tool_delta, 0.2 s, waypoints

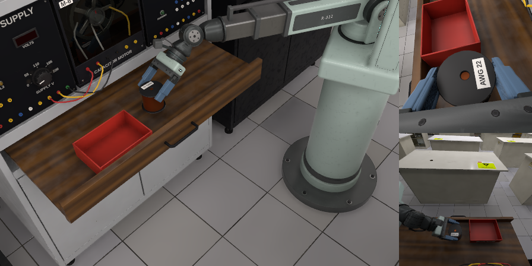R -178 905 1011, -61 58 -55, -67 0 74, 78. Camera 1013, -2 74 67, 100 2 0

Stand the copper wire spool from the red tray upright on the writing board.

R473500518499500501488
